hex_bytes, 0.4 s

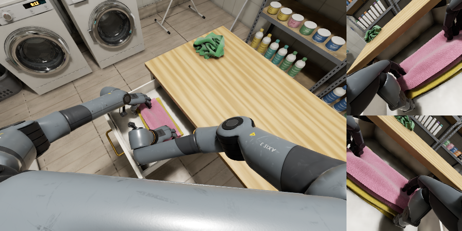R -53 773 285, -2 100 -1, 82 2 57, 68, tips 16 6 124, 27 90 125, 6 90 125, -16 88 121. L -173 776 453, -1 100 -1, -82 -1 -57, 69, tips 16 -5 124, 28 -90 124, 6 -90 125, -16 -88 121. Base. Head 5 62. Camera 1481, 0 88 47, 100 0 0

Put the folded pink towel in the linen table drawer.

80481979E7D280780051F8008008007FC7E37F38007E47F28008008008017F079D8128007E35008008008007FD81B80480081E7FC800800800800800800800800
